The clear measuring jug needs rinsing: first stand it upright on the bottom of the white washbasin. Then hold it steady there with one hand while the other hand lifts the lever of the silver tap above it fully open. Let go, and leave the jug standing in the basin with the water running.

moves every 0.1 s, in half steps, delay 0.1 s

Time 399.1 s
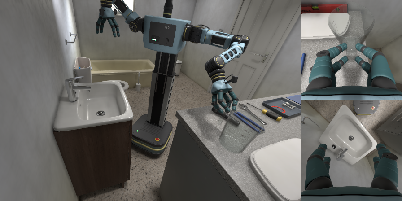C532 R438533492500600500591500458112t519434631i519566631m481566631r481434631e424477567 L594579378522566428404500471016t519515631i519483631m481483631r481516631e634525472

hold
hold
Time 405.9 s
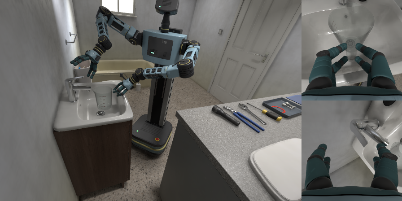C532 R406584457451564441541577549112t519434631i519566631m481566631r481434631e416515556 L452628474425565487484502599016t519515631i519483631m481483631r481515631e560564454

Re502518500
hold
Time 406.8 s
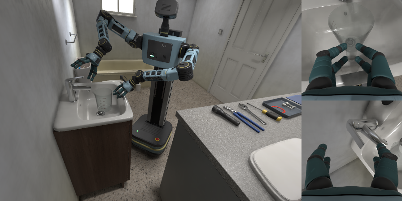C532 R406587457451564441541577549112t519434631i519566631m481566631r481434631e416519557 L452631474425565487484502599016t519515631i519483631m481483631r481515631e560568454

R489508483 L467524488
R485512475 L459530482500498502500
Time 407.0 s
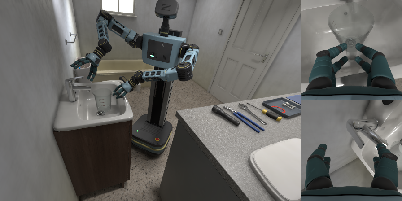C532 R406587456451564441541577549112t519434631i519566631m481566631r481434631e416520556 L451632473425565487484502599016t519515631i519483631m481483631r481515631e559569455

R482514471 L455532482t500485494i500525488r500477488
R482514471 L463532484
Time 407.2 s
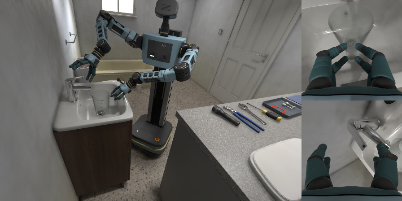C532 R404589454451564441541577549112t519434631i519566631m481566631r481434631e416520554 L447635472425565487484501599016t519515631i519483631m481483631r481515631e556570456

R483512473 L473528489
R487510479 L486520495
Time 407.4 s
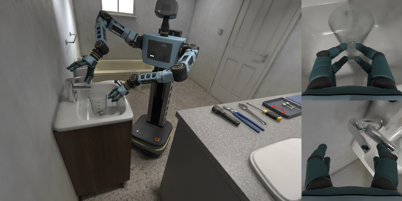C532 R402590451451565441541576549112t519434631i519566631m481566631r481434631e417521551 L443638470425565486483501599016t519515631i519483631m481483631r481515630e552572459

R491506484 L494512496
R496502492 L498506500
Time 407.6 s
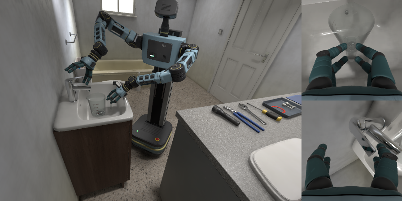C532 R400591449451565441541576549112t519434631i519566631m481566631r481434631e417521549 L441640469425565486483501599016t519515631i519483631m481483631r481515630e551573460

R500500496
hold
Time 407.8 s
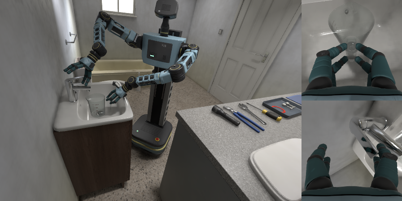C532 R400592447451564441541576549112t519434631i519566631m481566631r481434631e417522548 L441641469425565486483501599016t519515631i519483631m481483631r481515630e550574460

L502498500
hold
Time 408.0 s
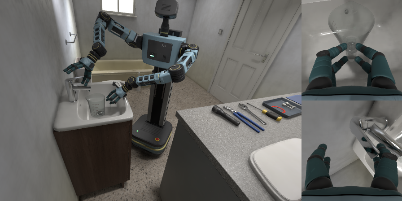C532 R400592447451564441541577549112t519434631i519566631m481566631r481434631e417522548 L441641469425565486483501599016t519515631i519483631m481483631r481515630e550574461

hold
L502500502
L502502502
hold
L504502500
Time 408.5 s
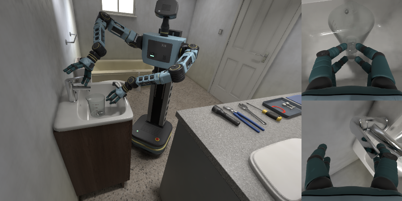C532 R400592447451564441541577549112t519434631i519566631m481566631r481434631e417522548 L440641469425565486483501599016t519515631i519483631m481483631r481515630e550574461

hold
hold
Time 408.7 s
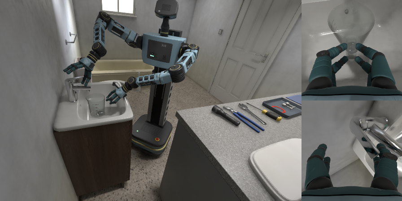C532 R400592447451564441541577549112t519434631i519566631m481566631r481434631e417522548 L440642469425565486483501599016t519515631i519483631m481483631r481515630e550575461

L502500502
hold
R502496502
R502492502
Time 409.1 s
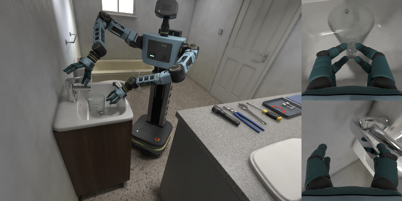C532 R400592447451564441541577549112t519434631i519566631m481566631r481434631e417522548 L441642469425565486483501599016t519515631i519483631m481483631r481515630e550575461

R504484502
R504476502
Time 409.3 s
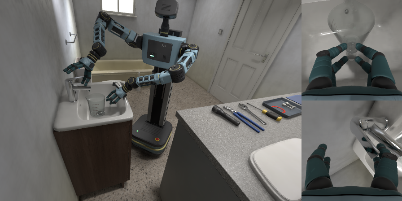C532 R400592447451564441541577549112t519434631i519566631m481566631r481434631e417522548 L441642469425565486483501599016t519515631i519483631m481483631r481515630e550575461

R504470502
R500466500e500496508
